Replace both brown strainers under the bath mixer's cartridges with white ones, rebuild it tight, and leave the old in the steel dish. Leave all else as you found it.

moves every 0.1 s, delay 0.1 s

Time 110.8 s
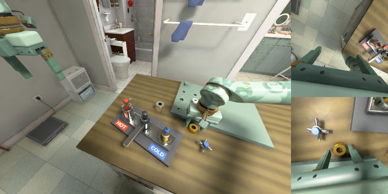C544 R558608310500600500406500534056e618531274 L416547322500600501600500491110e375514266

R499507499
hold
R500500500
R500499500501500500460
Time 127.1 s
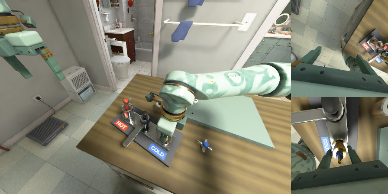C544 R520593295500600500540500592050e592531292 L416546322500600501600500491110e375514266

R500499500499446501500
R500499500499446501500
R500499500500445501500
R500500499500445500500
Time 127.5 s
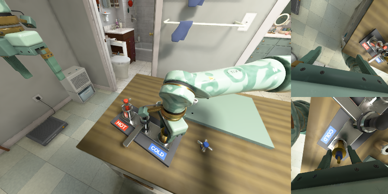C544 R520593295500600500463500593050e591526292 L416546322500600501600500491110e375514266

R500499499500446500500
R500499500499446500500
R501499500499446500500
R501500499500446500500
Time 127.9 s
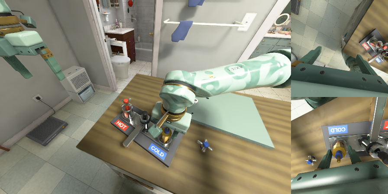C544 R519593295500600500407500537050e591522291 L416546322500600501600500491110e375514266

R500499499500445500500
R500499500500449500500
R500499500499468500500
R500500499499488500500
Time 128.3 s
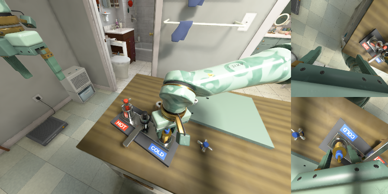C544 R520593295500600501408500461050e590518290 L416546322500600501600500491110e375514266

hold
R500500500501500500460
R500499500501501500460
R500499500500501500461
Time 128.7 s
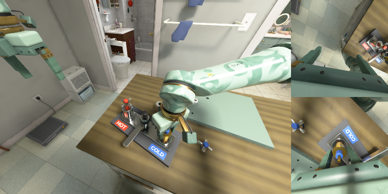C544 R519593295500600500413500451039e589518290 L416546322500600501600500491110e375514266

R500499500500500500500
hold
hold
R500500500500522500500
R500500500500544500500
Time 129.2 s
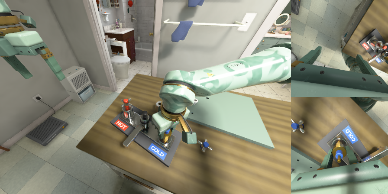C544 R519593295500600500412500452039e589518290 L416546322500600501600500491110e375514266

R500500499501554500500
R500500499501554500500
R500501499501554499500
R500501499501555499500
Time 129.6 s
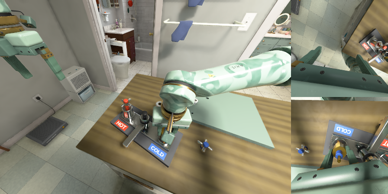C544 R520593295499600500402499520039e591521291 L416546322500600501600500491110e375514266

R500501499500555499500
R499501499500554499500e501513503
R499501499500554499500
R499501500500554499500
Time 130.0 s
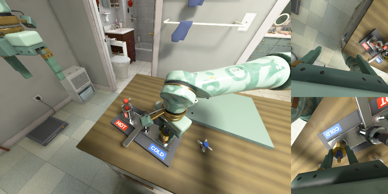C544 R520593295499600500446500584039e592526291 L416546322500600501600500491110e375514266

R499501500500554499500
R499501500500554499500
R499501500500554499500
R499501500501554500500
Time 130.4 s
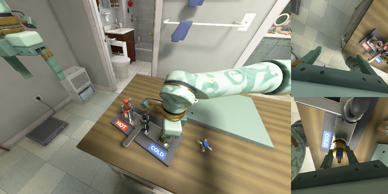C544 R520593295500600500523500597039e592531292 L416547322500600501600500491110e375514267

R498501500501555500500
R498501500501555500500e499518502
R499501501501554499500
R499501501501554499500
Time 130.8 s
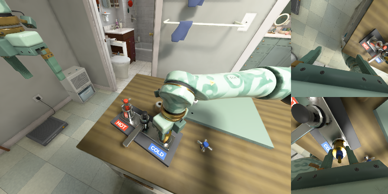C544 R520593295499600499586501552039e592537293 L416547322500600501600500491110e375514266

R499501501501554499500
R499501501501554499500
R499501501501554499500
R499501501501554498500
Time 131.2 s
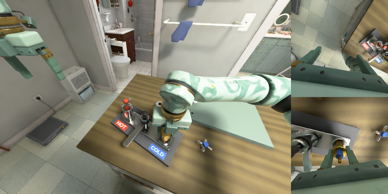C544 R520594295499600499597501475039e593543293 L416547322500600501600500491110e375514267

R499501501501555498500
R499501501501554498500
R499501500500554499500e494519500
R499501500500551499510
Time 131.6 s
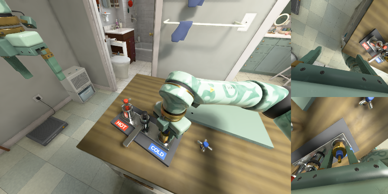C544 R520594295499600500550501413039e592549293 L416547322500600501600500491110e375514267

R499501500500532499500
R500500499500512499500
R500499499500502500500
R500500499500496500500
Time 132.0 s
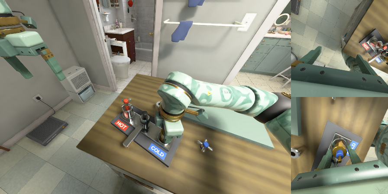C544 R520594295500600500503500400049e590554293 L416547322500600501600500491110e375514266

R500500500500477500500
R501499500499458500500
R501499499499448500500
R500500499499446500500
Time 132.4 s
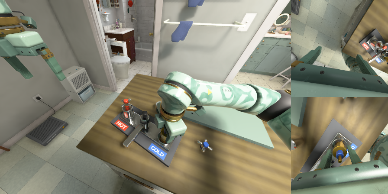C544 R520594295500600500534500406049e591551293 L416547322500600501600500491110e375514266

R500500500500445500500
R500499500500446501500
R500499499499446501500
R500499499499446500500
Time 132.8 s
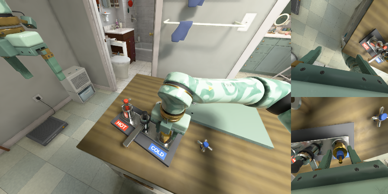C544 R520594295500600500591500458049e592544293 L416547322500600501600500491110e375514266

R500499500500446500500
R500499500500446500500
R501499499499446500500
R501499499499445500500
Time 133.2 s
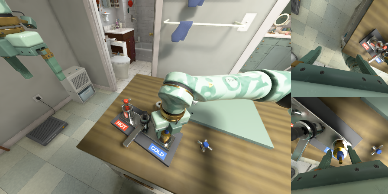C544 R519594295500600500593500536049e592537293 L416547322500600501600500491110e375514266

R500500500499446501500
R500500500499446501500
R500499500500446500500
R500499500500445500500
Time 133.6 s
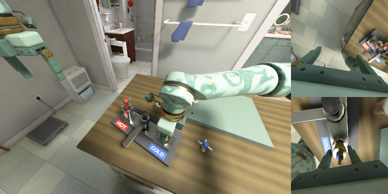C544 R520594295500600500539500592049e592531292 L416547322500600501600500491110e375514266

R500499499499445500500
R500499499499446500500
R500499500499446501500
R500499500499446501500
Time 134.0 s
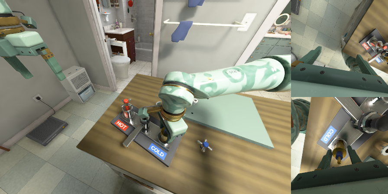C544 R520594295500600500461500592049e591526292 L416547322500600501600500491110e375514266

R501500499500446500500
R500499499500446500500
R500499500499446500500
R500499500499446500500
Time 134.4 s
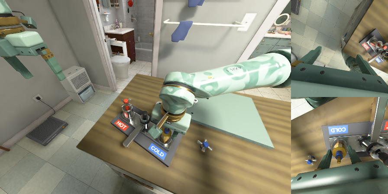C544 R520594295500600500407500537049e590522291 L416547322500600501600500491110e375514266

R501500500500446500500
R500500500500449501500
R500499499499467500500
hold
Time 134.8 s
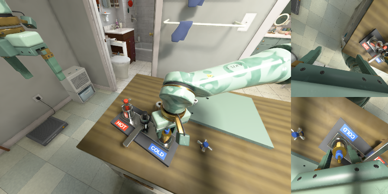C544 R520594295500600500408500461049e590518290 L416547322500600501600500491110e375514266

hold
R500500500501500500460
R500500500501500500460
R500500500500500500460
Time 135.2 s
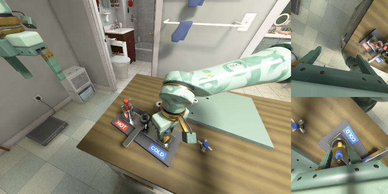C544 R519594295500600500413500451040e589518290 L416547322500600501600500491110e375514266

hold
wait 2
R500500499500522500500
R500500499500543500500
R500500499501551500500
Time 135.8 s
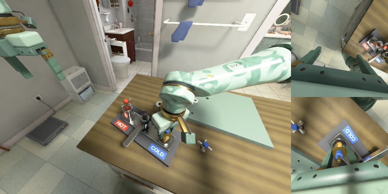C544 R520594295500600500408500461041e589518290 L416547322500600501600500491110e375514266

R500501499501551500500e504511502
R500501499501552500500
R500501499500552500500
R499501499500552500500
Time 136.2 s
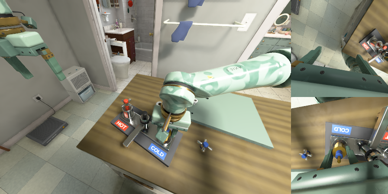C544 R520594295500600500406500535041e591523291 L416547322500600501600500491110e375514266

R499501499500552500500
R499501499500552500500
R499501499501551499500
R499501500501551499500
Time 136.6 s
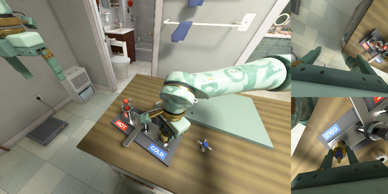C544 R520594295500600500456500590041e591526292 L416547322500600501600500491110e375515267

R499501500501552500500
R498501500501552500500
R498501500501552500500e502515502
R498501500501552500500
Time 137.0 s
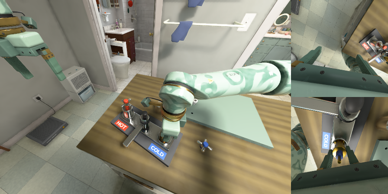C544 R520594295500600499530500595041e592531292 L416547322500600501600500491110e375515267

R498501500501550500500
R498501501501540500500
R499501501501529500500
R499501501501524499500
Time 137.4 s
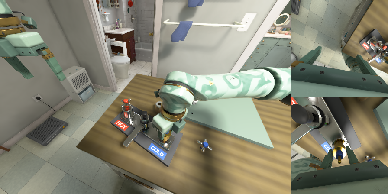C544 R520594295499600499584501554041e592536293 L416547322500600501600500491110e375515267

R499501501501523499500
R499501501501522499500
R499501501501522499500
R499501501501522499500
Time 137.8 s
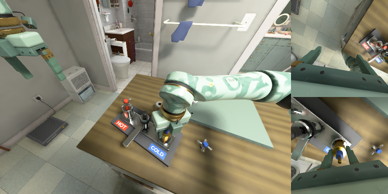C544 R520594295499600499597501522041e593539293 L416547322500600501600500491110e375515267

R499501501501523499500
R499501501501523499500
R499501501501523499500
R499501501501523499500
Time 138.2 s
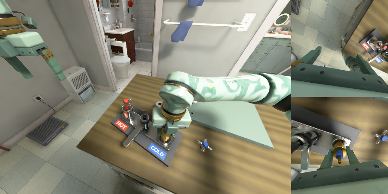C544 R520594295499600499599501489041e593541293 L416547322500600501600500491110e375515267

R499501501501522499500e497509502
R500500499500492500500
hold
hold
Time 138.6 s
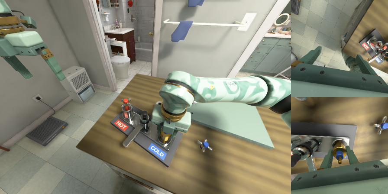C544 R520593295499600500596501473041e592543293 L416546322500600501600500491110e375514266

hold
hold
R499500498499503500500
R499500498499507500500
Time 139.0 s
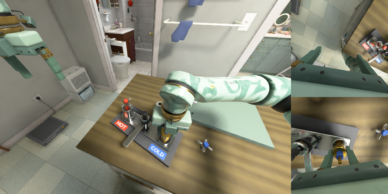C544 R520594295499600500598501480040e593542293 L416546322500600501600500491110e375514266

R499500498500510500500
R499500498500511500500
R499500499500511500500
R500500499500510500500
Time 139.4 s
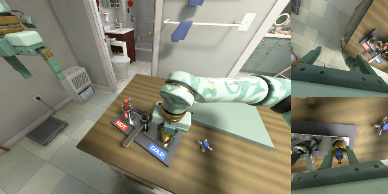C544 R520594295499600500594501467040e593543293 L416546322500600501600500491110e375514266

R500499500500507500500
hold
hold
R500499500500504500500
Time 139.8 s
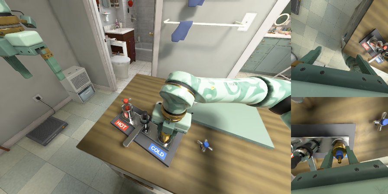C544 R520594295499600500592501460039e593544293 L416546322500600501600500491110e375514266

R500499500500508499500
R500499500500510499500
R500499500500509500500
R500499500500506500500
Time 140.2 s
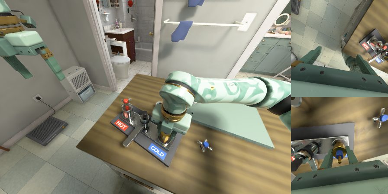C544 R520594295499600500588501452039e593545293 L416546322500600501600500491110e375514266

hold
hold
R500499500500502500517
hold
hold
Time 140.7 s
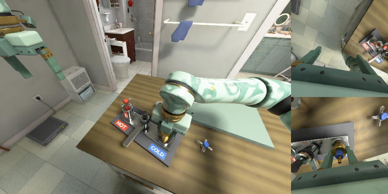C544 R520594295499600500586501450041e593545293 L416546322500600501600500491110e375514266

R500500499
R500496499
R500488499
R500480500
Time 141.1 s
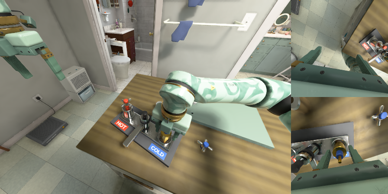C544 R520593295499600500586501449056e593545293 L416546322500600501600500491110e375514266

R500475500
R500474500
R500474500
R500478502500499499500
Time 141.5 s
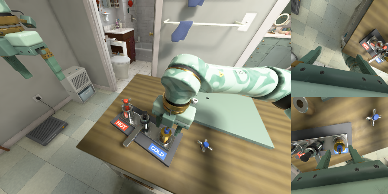C544 R520583295499600500586501449056e592539293 L416546322500600501600500491110e375514266

R500484506500496500500
R500490514499491500508
R500496524499486500500
R500502532500482500500
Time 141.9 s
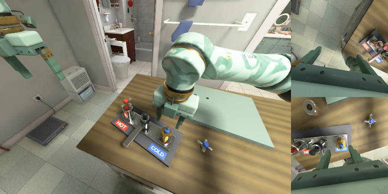C544 R520576298499600499589501454058e592533293 L416546322500600501600500491110e375514266

R500507538501481500500
R500512540501482500500
R500517541500482500500
R500521541500482501500
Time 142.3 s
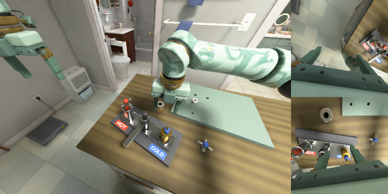C544 R520579313500600499598500479064e589531293 L416546322500600501600500491110e375514266

R500524541501482501500
R500525539501481500500
R500525536501481500500
R500523529501484500500
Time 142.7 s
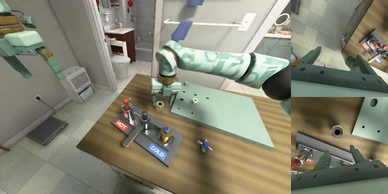C544 R520589330500600498600500506064e583534296 L416546322500600501600500491110e375514266

R500520520501488500500
R500514510501493500500
hold
R500501500
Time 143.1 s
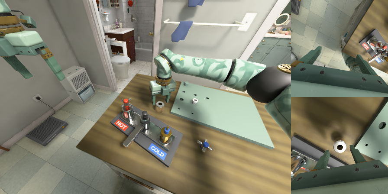C544 R520597339500600498597500524064e579537297 L416546322500600501600500491110e375514266

hold
hold
R501503501501500501500
R502508502502501501500
R502517501
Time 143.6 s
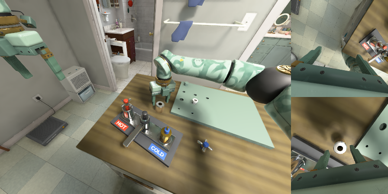C544 R520598340500600499597500524064e579538297 L416546322500600501600500491110e375514266

R501522500
R500517500
R499507499
R500501499
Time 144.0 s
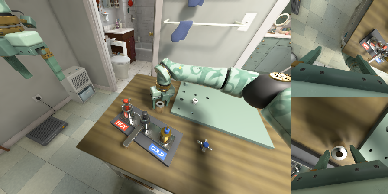C544 R521606340500600500597500523064e579543297 L416546322500600501600500491110e375514266

R500500499
R500500500500500500460
R500500500500500500460
R500499499500500500460
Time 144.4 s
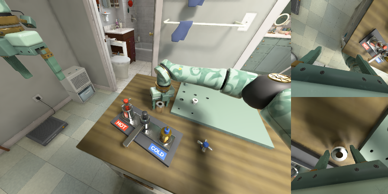C544 R520606340499600500597500523063e579543297 L416546322500600501600500491110e375514266

R500499499500500500490
R500499499500500500490
R500499499500500500490
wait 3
R500499500
hold
hold
R500489499
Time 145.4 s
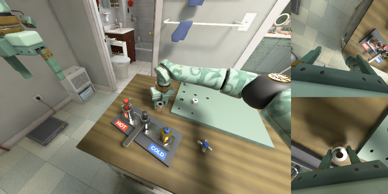C544 R520606340500600500597500523047e579543297 L416546322500600501600500491110e375514266

R500478498
R500470495501497500500
R500466489500495500500
R500463479500492500500
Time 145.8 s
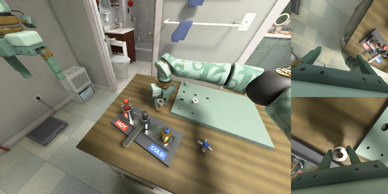C544 R520599339499600501597500525047e580539297 L416546322500600501600500491110e375514266

R500462470499488500500
R500463463499486500500
R500464459499486499500
R500467457499487499500
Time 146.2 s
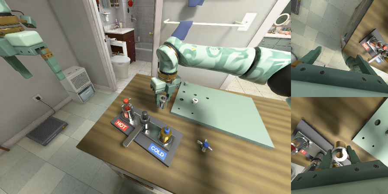C544 R520583328499600501592500540047e585529294 L416546322500600501600500491110e375514266

R499471457499487500500
R499479457499486500500
R499486458499486500500
R500493461499487500500
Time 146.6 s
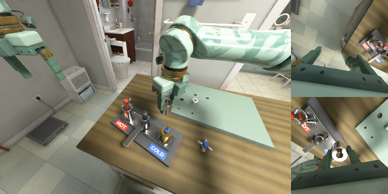C544 R520571310499600501582500557047e590521291 L416546322500600501600500491110e375514266

R500498465499487500500
R499504475500486500500
R499509485500486500500
R500515493499486500500
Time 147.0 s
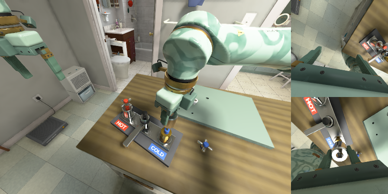C544 R519570297499600501569500572047e592520290 L416546322500600501600500491110e375514266

R500519497499487500500
R500520499500490500500
R500517500500493500500
R500510499
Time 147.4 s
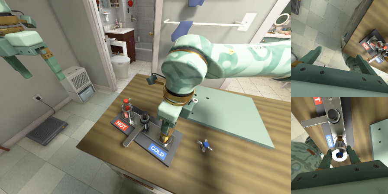C544 R519578295499600501555500584047e592523291 L416546322500600501600500491110e375514266

hold
hold
hold
R501500500
R501502501
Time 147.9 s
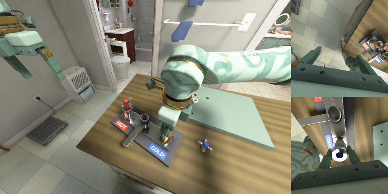C544 R519581295499600500552500585047e592525291 L416546322500600501600500491110e375514266

R501504500500500499500
R500505500
R500505499
R500505499
